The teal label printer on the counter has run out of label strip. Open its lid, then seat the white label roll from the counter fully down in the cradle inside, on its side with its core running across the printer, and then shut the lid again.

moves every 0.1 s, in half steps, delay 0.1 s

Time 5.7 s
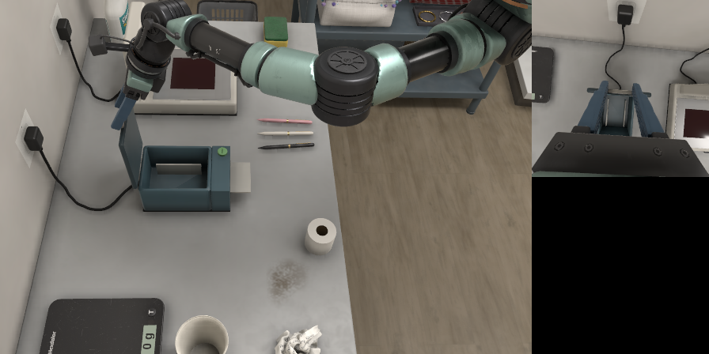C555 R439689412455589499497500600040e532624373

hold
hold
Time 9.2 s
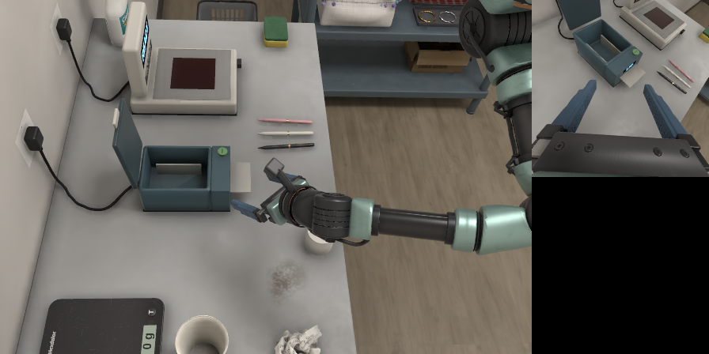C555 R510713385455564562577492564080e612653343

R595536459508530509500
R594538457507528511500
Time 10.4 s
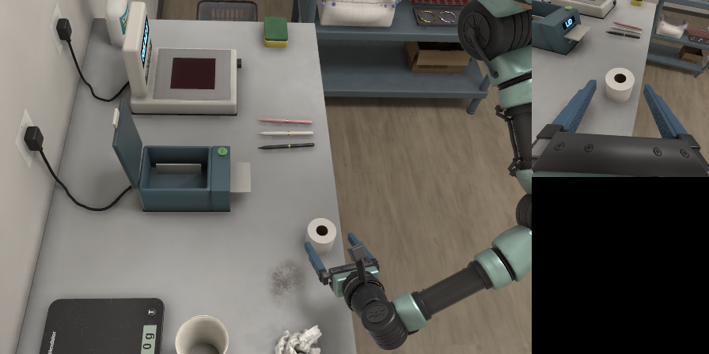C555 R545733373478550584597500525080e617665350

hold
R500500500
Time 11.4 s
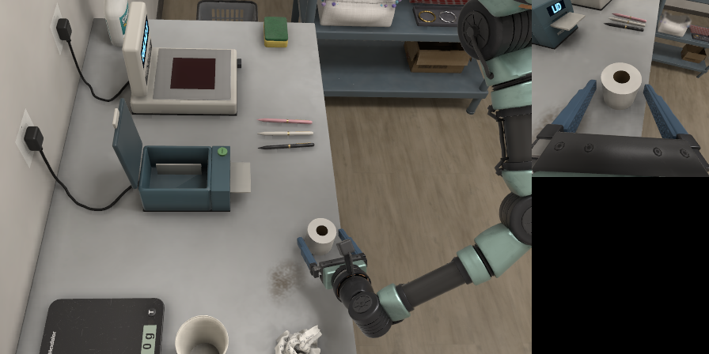C555 R542745382478550584597500525080e614672354

R499508507
hold
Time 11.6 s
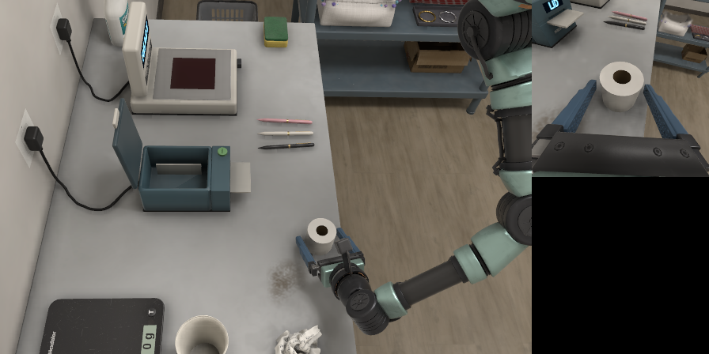C555 R542746383478550584597500525080e613673355

R499500502
hold
R500500500500500500460
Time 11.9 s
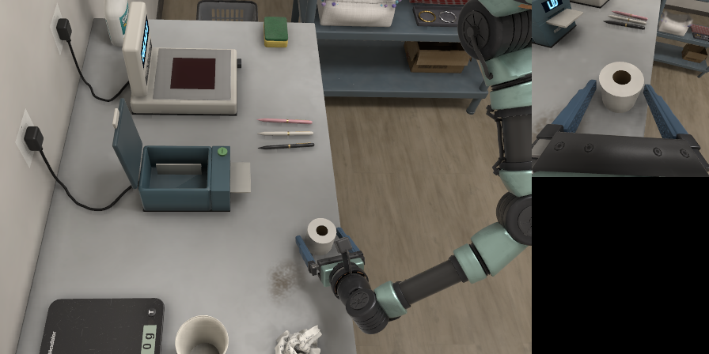C555 R542747383478550584597500525080e613673355

R500500500500500500460
R500500500500500500460
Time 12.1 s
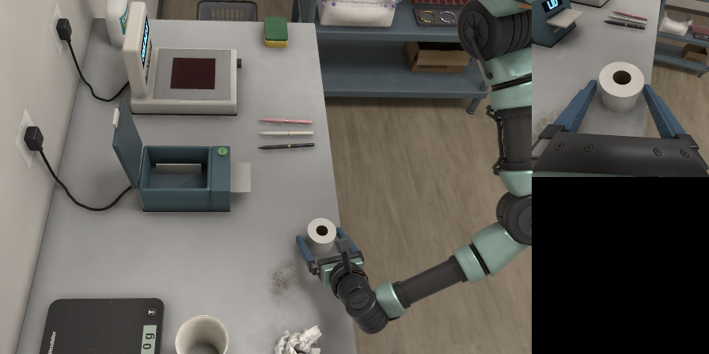C555 R542747383478550584597500525063e613673355

R500500500500500500460
R500500500500500500490
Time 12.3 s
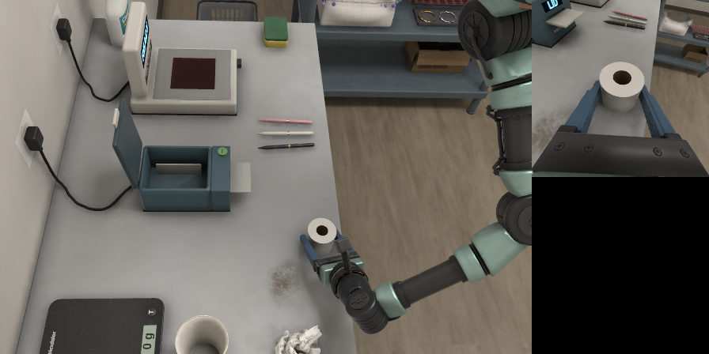C555 R542747383478550584597500525059e613673355

R500500500500500500490
R500500500500500500490
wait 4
R498490499494500501500
R498476499490500500500
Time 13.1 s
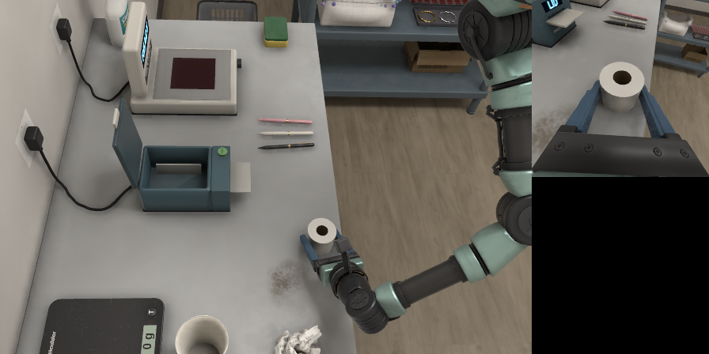C555 R542746383478551583597500525059e614672354

R496458499483500499500
R488446503473500499500
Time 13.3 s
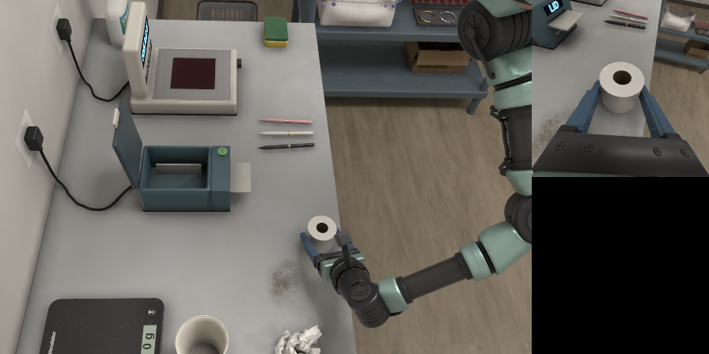C555 R541742383478557579597502525059e618668352

R467444510466500499500
R445446518463500499500
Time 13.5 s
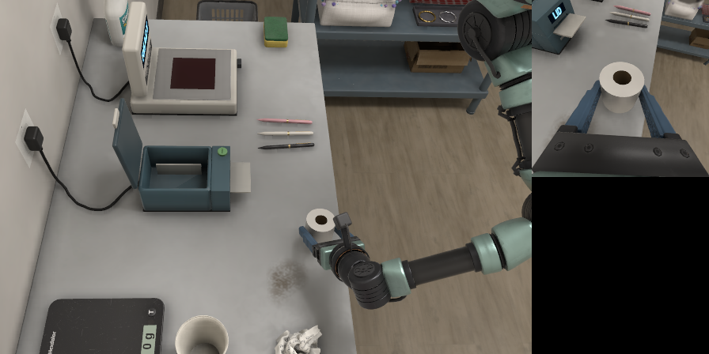C555 R538735384479567571597504525059e619662349

R429450526460500499500e452448460
R420454529457500500500e425448460
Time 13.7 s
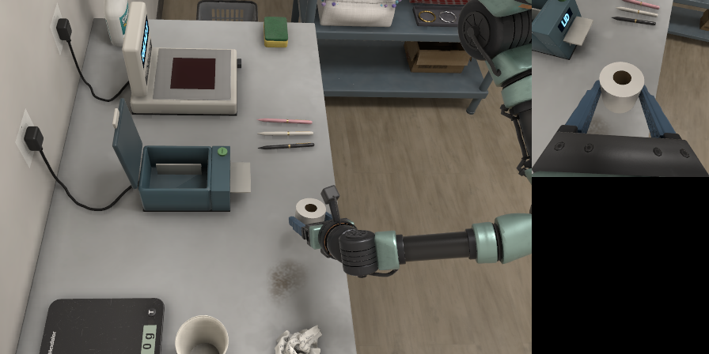C555 R530730387480578560597508523059e614655344

R416456531457500500500e399448464
R414458530457498500500e380448475
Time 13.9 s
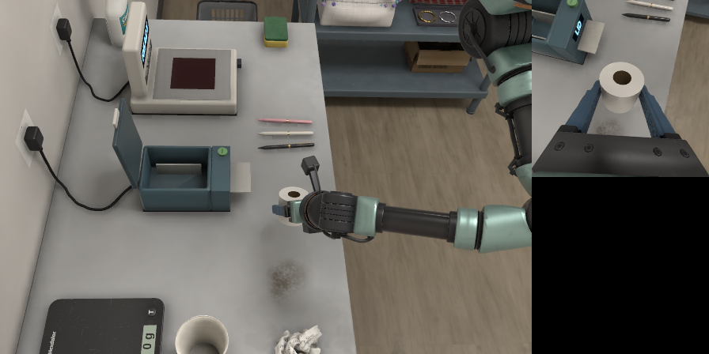C555 R521725390480587546597511521059e603649340

R413468531456498499500e362454492
R410478531454498500500e348462514
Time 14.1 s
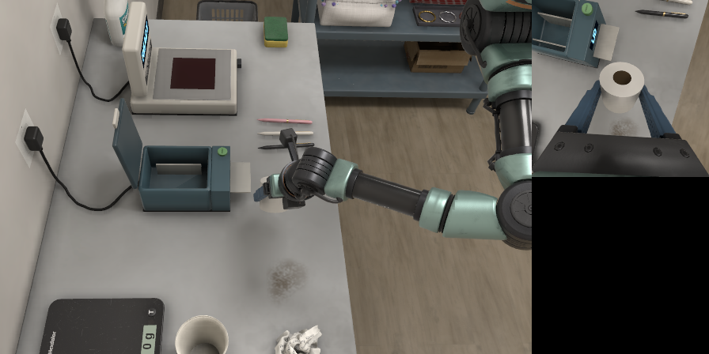C555 R511721393481593530597514519059e588644339

R406488531454498500500e343470536
R404494532454498500500e342476560
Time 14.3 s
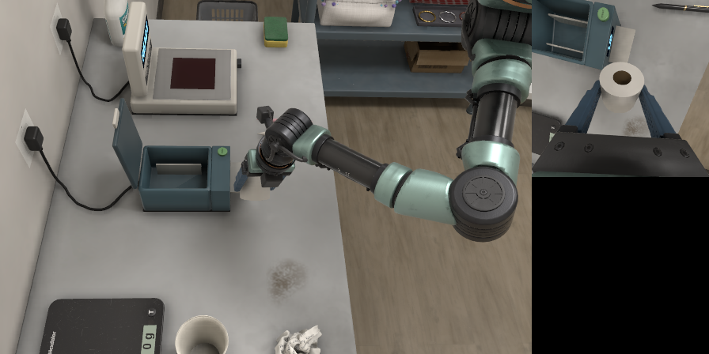C555 R501720397481597513597517517059e570641342

R405496535452500500500e348480582
R405496535452500500500e359484604
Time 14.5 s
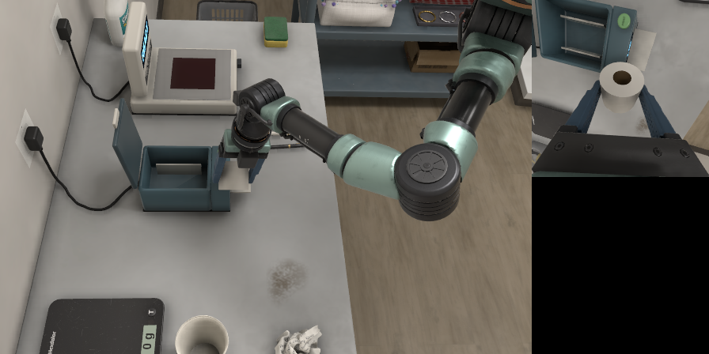C555 R490719401481598495597519513059e553638351

R407498532453500499500e374484620
R413502531456500499500e398494628
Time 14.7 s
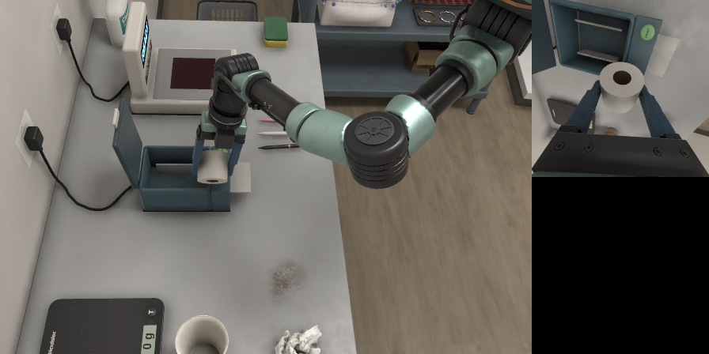C555 R480719404482596477597521510059e539637365

R422506528459500501500
R436512524464500500500
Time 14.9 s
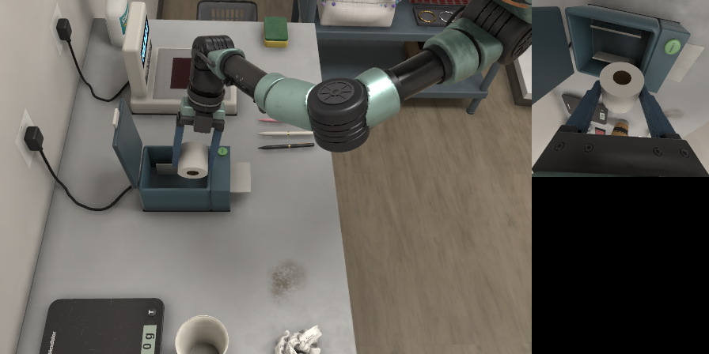C555 R470720408482591462597522507059e530637379

R455514516473500499500
R474512508483500499500
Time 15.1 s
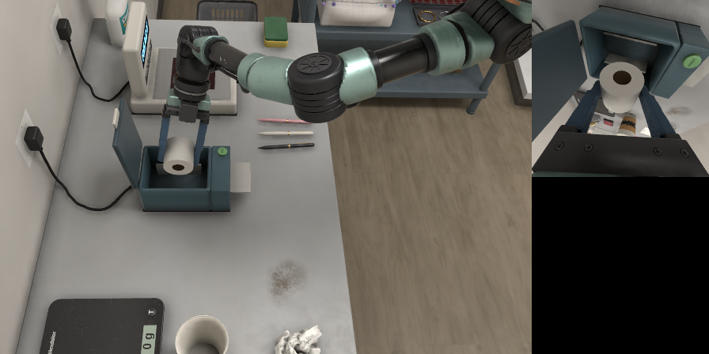C555 R465721410482586453597522505059e526639390

R490506500
hold
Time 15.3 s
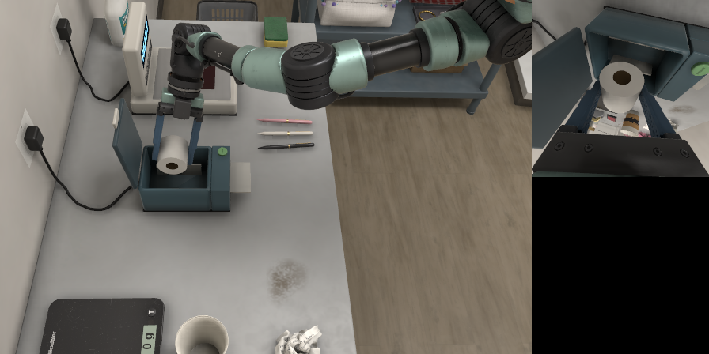C555 R463722410482585450597523504059e525640394

R500500497500502500500
hold
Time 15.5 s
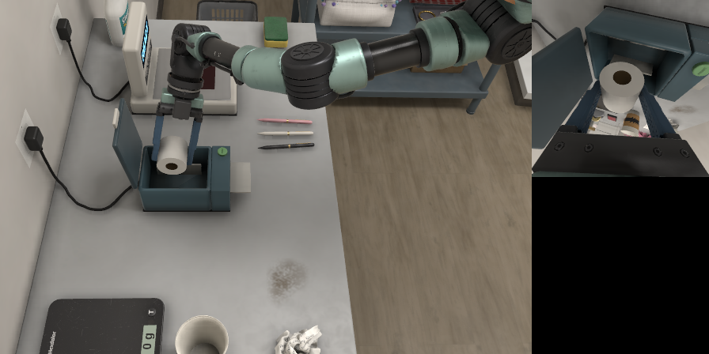C555 R463722410482585450597523503059e525639393

R500502500498500499500
R503514500
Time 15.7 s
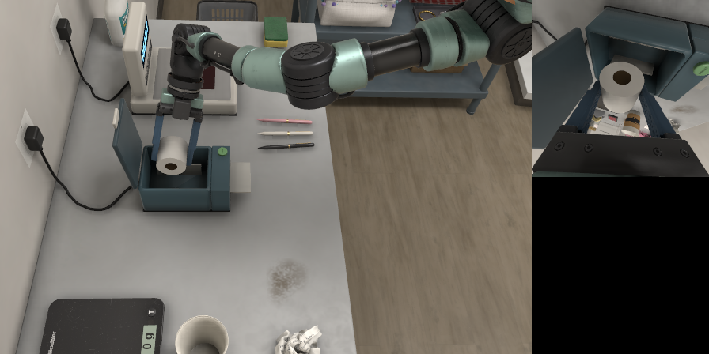C555 R463722410482584450597523503059e525640394

R503528500
R500546500
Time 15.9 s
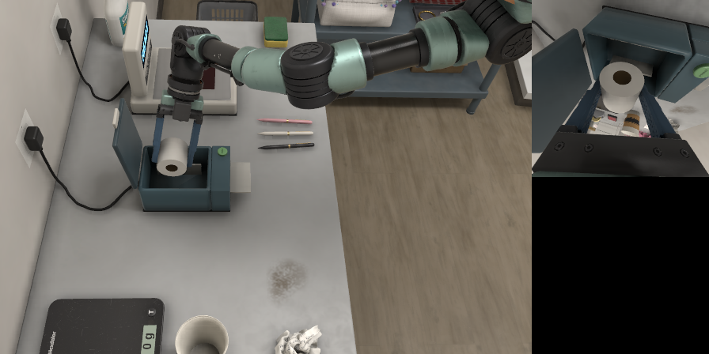C555 R464725410482584449597522503059e525641395

R499558502
R500560503
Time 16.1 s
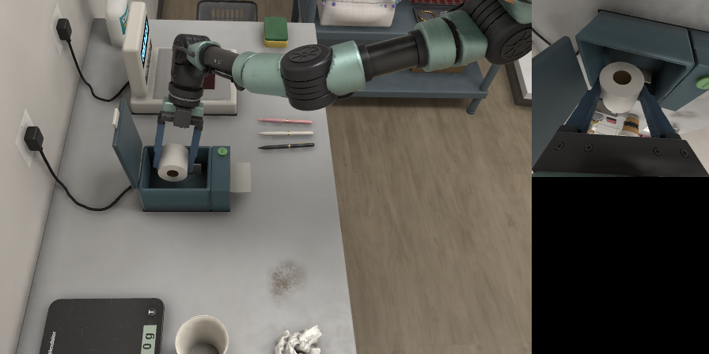C555 R463731410483584449597522503059e525645397

R500554503
R500544500
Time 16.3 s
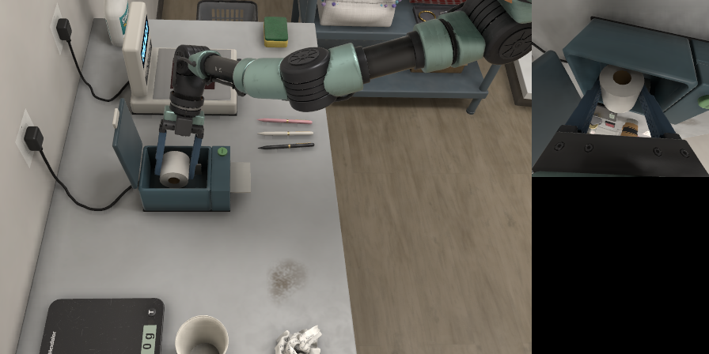C555 R464738410483584449598522503059e526649400

R500536500
R500524500
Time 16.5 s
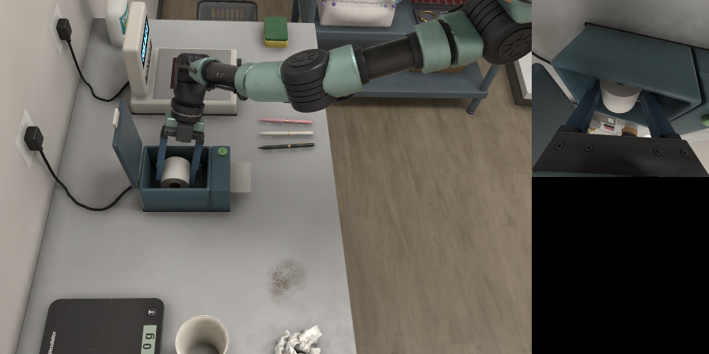C555 R464742410482584449597522503059e527651402

R499512502
R500504500
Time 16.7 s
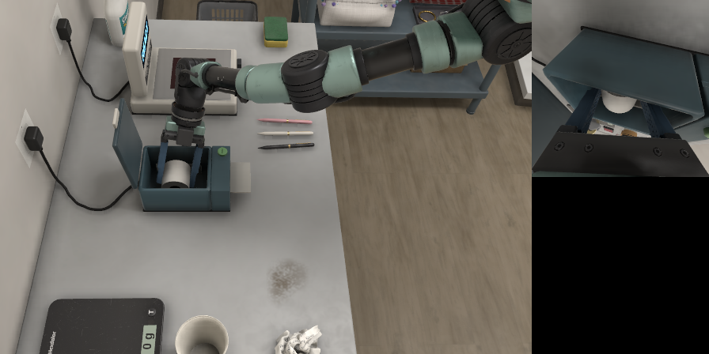C555 R463743410482584449597522503059e527652403

hold
hold
R500502500500500500510
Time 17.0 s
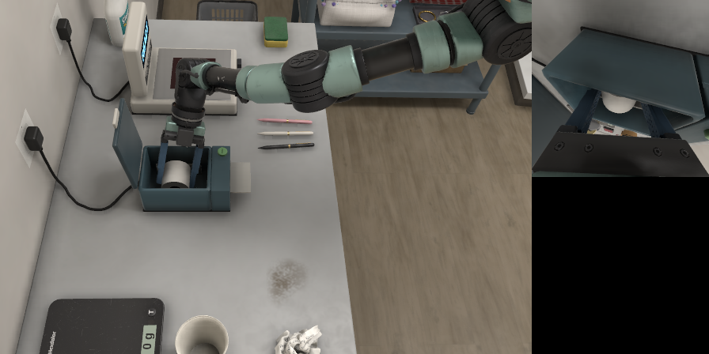C555 R463743410482584449597523503059e527652403

R500502500500500500507
hold
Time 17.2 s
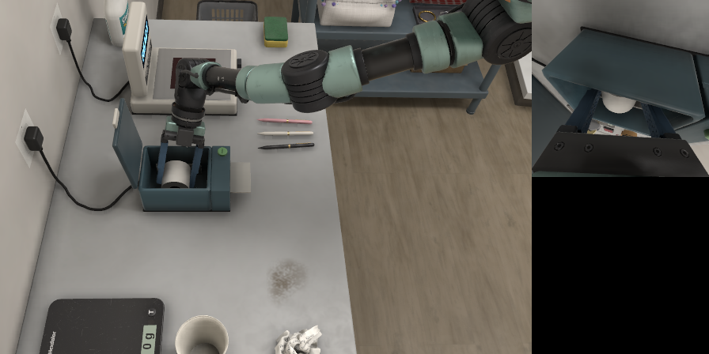C555 R463743410482584449597523503060e527652403

hold
hold
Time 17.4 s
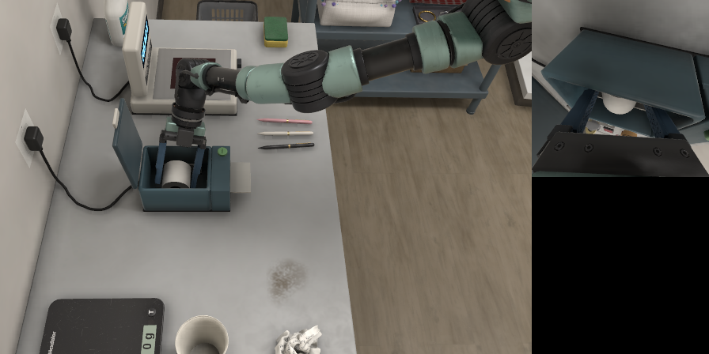C555 R463744410482584449597522503066e527652403

hold
R502490501
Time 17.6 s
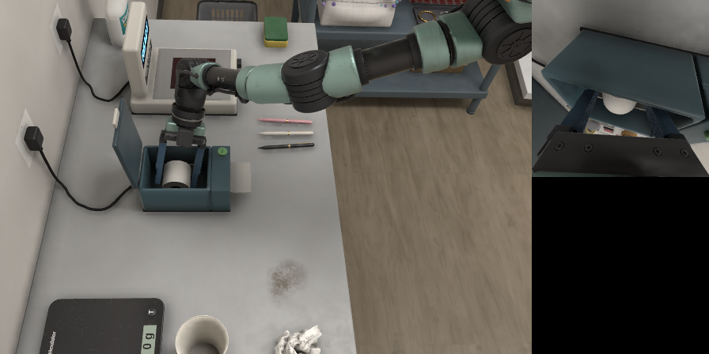C555 R463744410482584449597522503066e527652403

R505478504
R509458507502496501500
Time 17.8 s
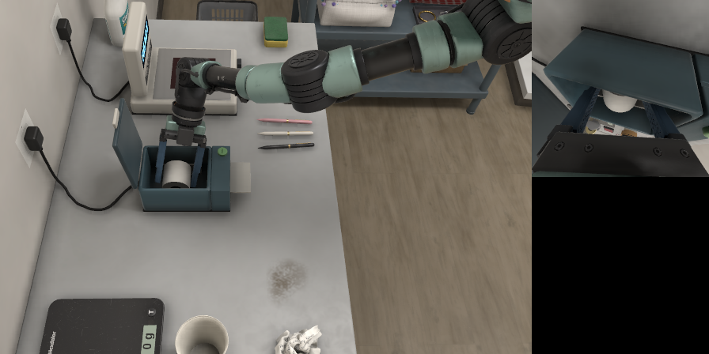C555 R464741411482584449597522503066e527651401

R514438511505492504500
R516422512509486507500
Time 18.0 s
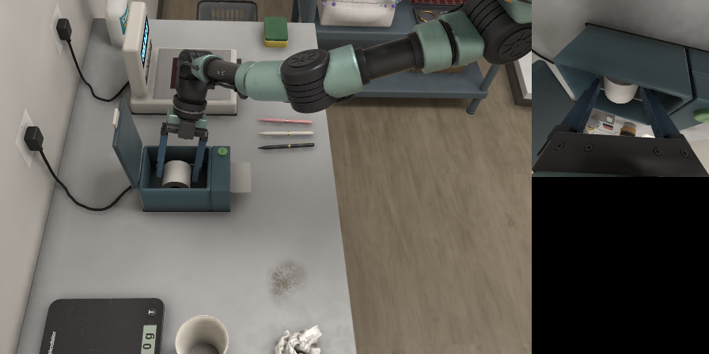C555 R465735412482585450597524506066e526647397

R515414514515480509500
R507420511520468513500
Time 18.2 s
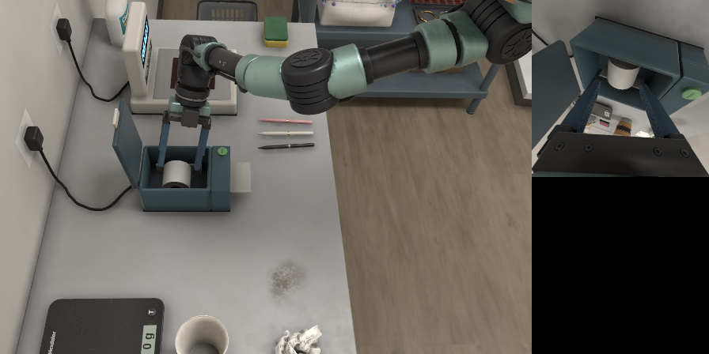C555 R467725413482587454595527514066e526641392

R496430505527460518500
R490436500531454519500
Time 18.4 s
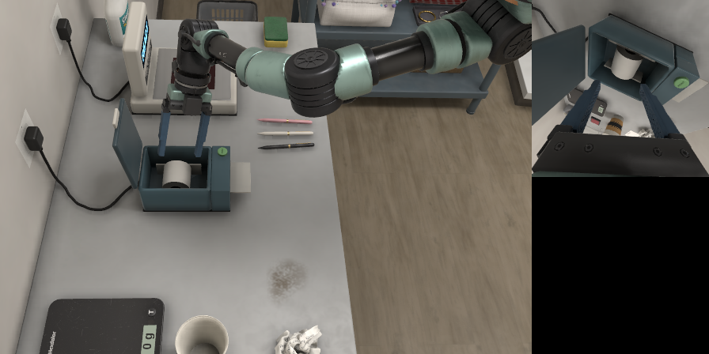C555 R467717414482590460590531531066e527637386

R487438497533452520500
R487440497533452523500
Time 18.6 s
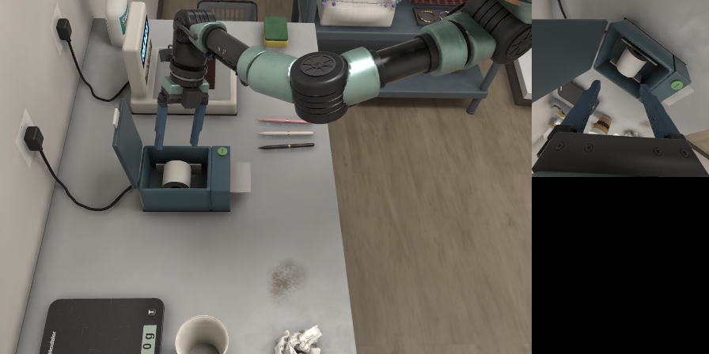C555 R465710414482593468579533551066e528635381

R484440498533452523500e521494453
R477442497533452523500e519500462
